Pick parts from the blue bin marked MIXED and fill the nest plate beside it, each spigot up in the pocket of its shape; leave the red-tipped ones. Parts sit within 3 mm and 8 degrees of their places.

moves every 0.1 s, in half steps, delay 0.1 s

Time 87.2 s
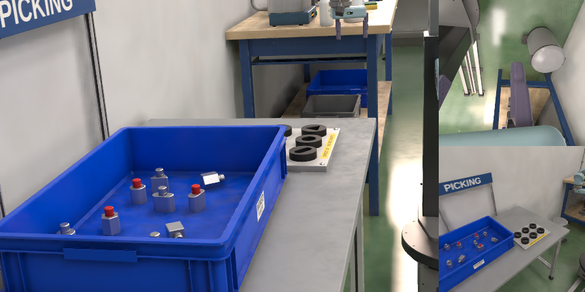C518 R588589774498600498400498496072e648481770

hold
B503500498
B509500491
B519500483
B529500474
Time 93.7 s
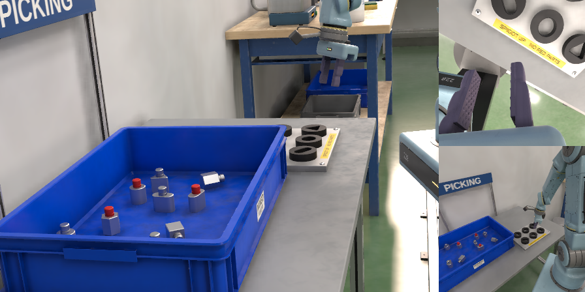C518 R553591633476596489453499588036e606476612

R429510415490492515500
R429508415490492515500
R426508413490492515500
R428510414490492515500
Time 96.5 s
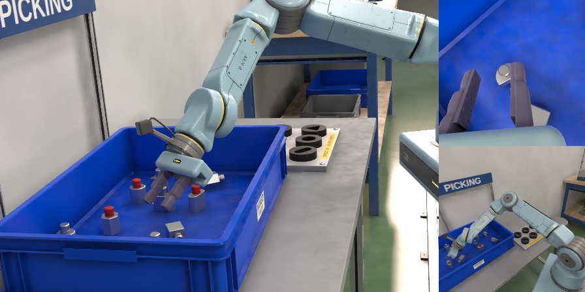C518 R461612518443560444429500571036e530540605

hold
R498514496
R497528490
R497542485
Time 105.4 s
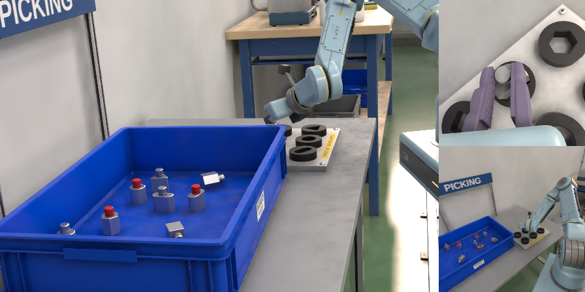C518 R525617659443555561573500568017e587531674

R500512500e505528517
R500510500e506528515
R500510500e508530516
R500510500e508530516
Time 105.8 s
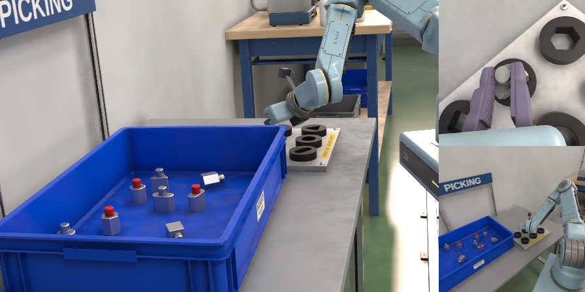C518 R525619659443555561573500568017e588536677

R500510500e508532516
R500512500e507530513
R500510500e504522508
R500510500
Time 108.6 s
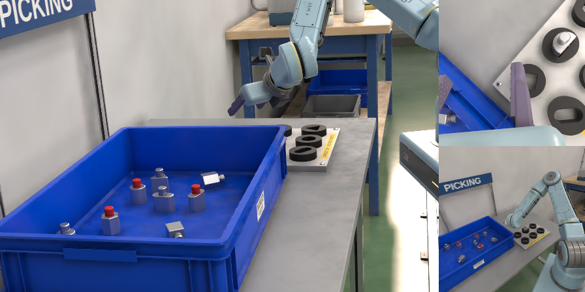C518 R513601632458564564583500555070e569519655

R460502406483516492500
R460514406482516491500
R459532416483516492500e440512424
R462552429483514492500e443522434
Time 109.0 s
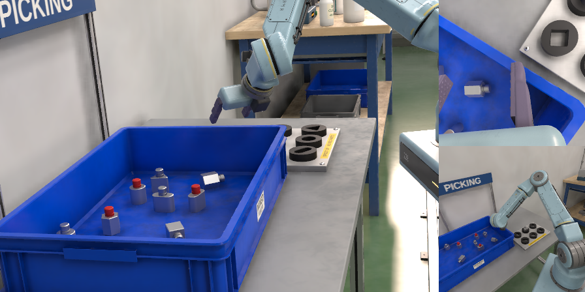C518 R504601613470574560589500545070e556517639

R465570444484510495500e448538453
R470580463485506496500e454552474
R478574483490504497500e463554491
R485562493494502498500e475548503
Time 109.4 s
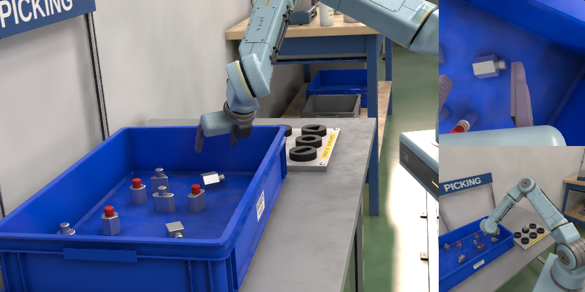C518 R497615601479582554593500537070e544525628

R493544499496500499500
R497530500
R497512500
hold
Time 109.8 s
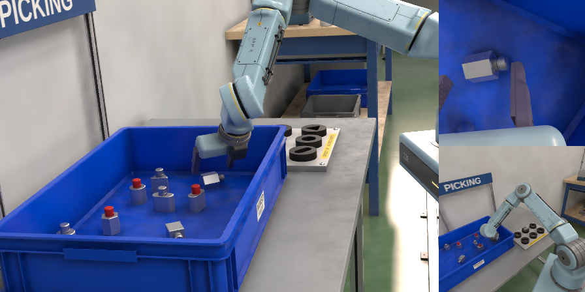C518 R495626600480584551593500536070e540533628

R500500500
hold
R500502500
R496514502
R492528507498498499500
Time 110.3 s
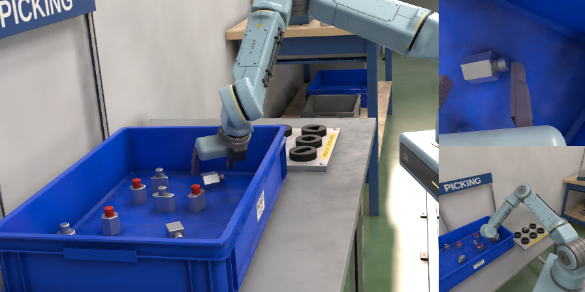C518 R495626600480584551593500536070e540534628

R489532507e491530511
R492528507e491528508
R495522503e493520502
R496514502e496512502
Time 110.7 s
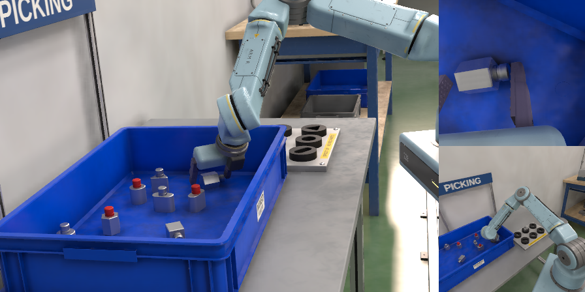C518 R493632601480584550593500537070e538539630

R499508502
R500502500
hold
hold
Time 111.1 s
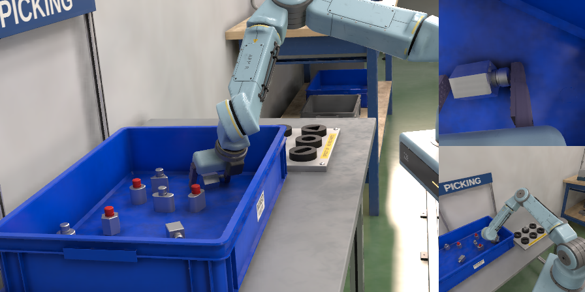C518 R492634601480584550593500537070e537541630

R500500500500500500460
R500500500500500500460
R500500500500500500460
R500500500500500500460
R500500500500500500460
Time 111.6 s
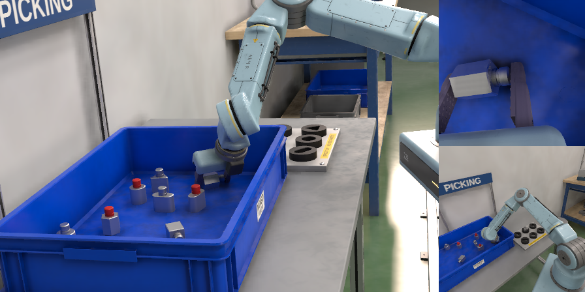C518 R492634601480584550593500537052e537541630

R500500500500500500490
R500500500500500500490
R500500500500500500490
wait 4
R500482497500496500500
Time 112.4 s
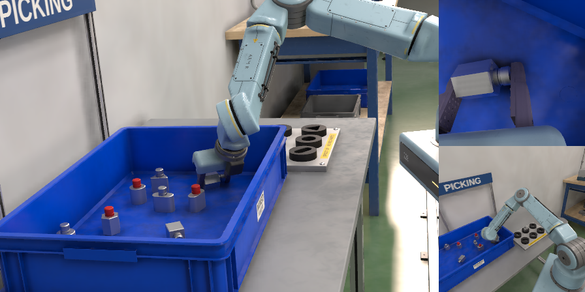C518 R492634601480584550593500537051e537541630

R496460492500492500500
R484436475500486503500e512464492
R472426455500480503500e508466483
R461436433500474500500e498478470
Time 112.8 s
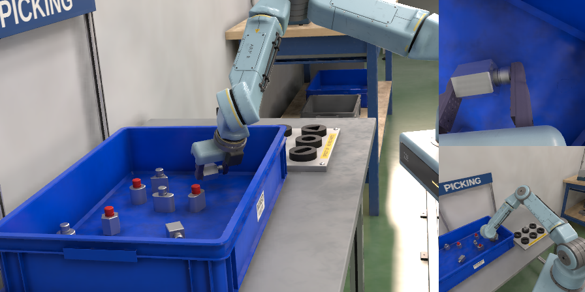C518 R491627599477584549591500542051e539536629

R454452417500470500500e487494459
R447468412500468500500e479510455
R449478410500468500500e475522454
R447488412500466503500e474530456
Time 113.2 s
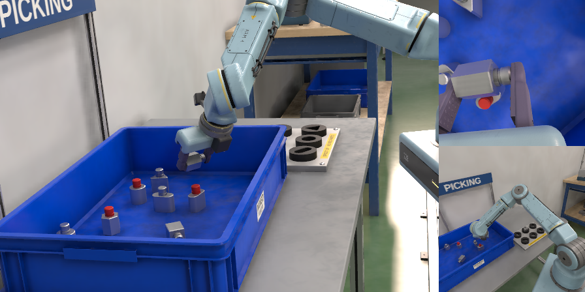C518 R481616582467584543579500561051e537534621

R446494411500464503500e474536456
R453502411499466502500e474542456
R458512408499466502500e475546454
R464518404499464502500e476548450
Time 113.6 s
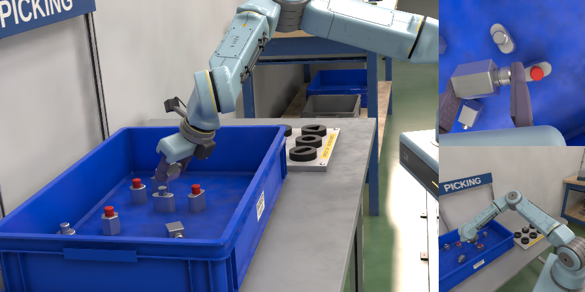C518 R470614563457584533562500579051e531541611

R465520403502464501500e478552447
R465524403499466502500e481552444
R465530403499468502500e483558441
R468540405499470502500
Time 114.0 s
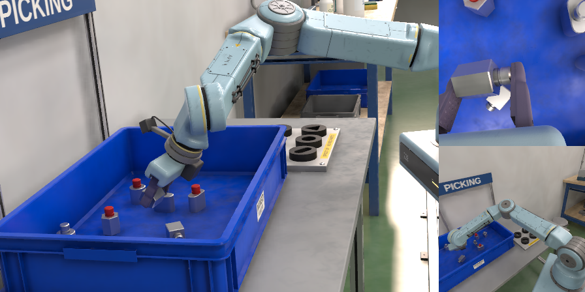C518 R462619542450584521539500592051e526552599

R472550414499472502500
R479552437500478503500
R486550460500484503500
R492540481499490502500e497536488
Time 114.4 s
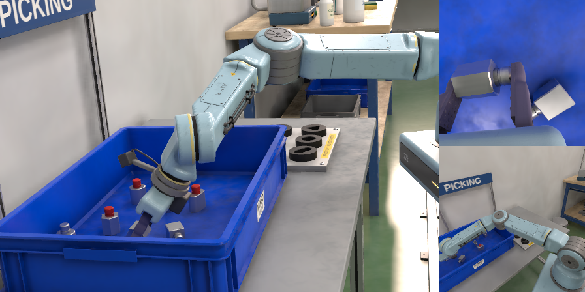C518 R456628524446584511521500598051e524564586

R498528493e498526499
R500514500500498500500
hold
hold
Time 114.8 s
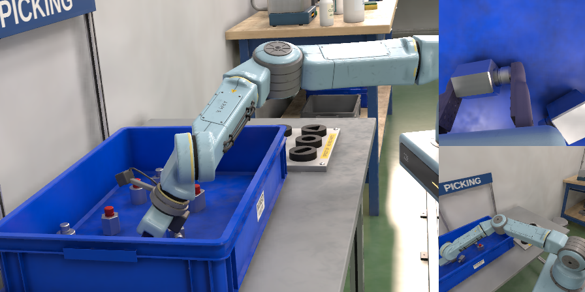C518 R455635522445583508516501599051e524570584

R500500500498500499518
hold
R500500500500500500500
hold
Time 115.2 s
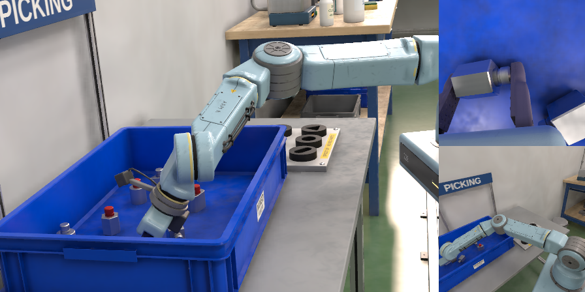C518 R454635522446584508516501599059e524570584

hold
hold
R503482502
R507464508500502500500
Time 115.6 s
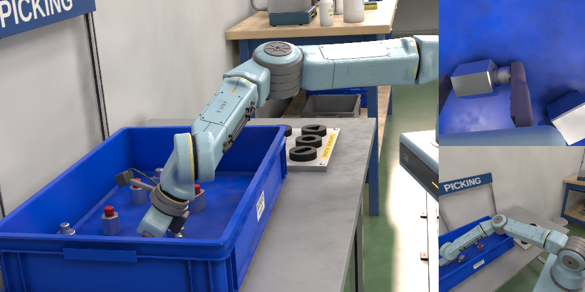C518 R455634522446584508516501599069e524570584

R508456509499510494500
R508464509497518485500
R509474507495526481500
R508482509493530479500
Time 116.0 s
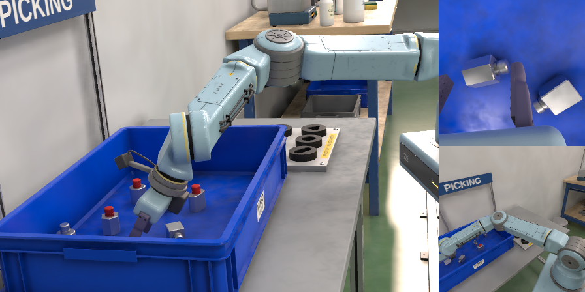C518 R456626524452587512525501597069e524564585

R508486506492530478500e500500477
R507486508490530477500e501506483
R507490511489530478500
R507494511489530478500
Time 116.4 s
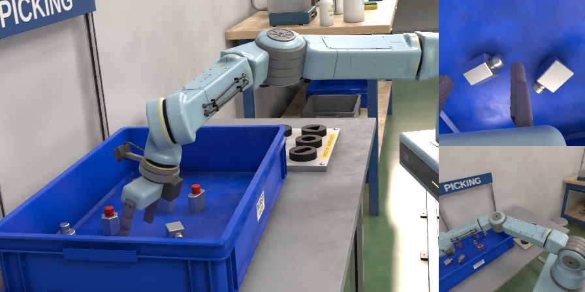C518 R458623525470594514546501589069e524563581

R506496512488530480500
R505496509487530482500
R507494508487530482500
R509490505484530482500
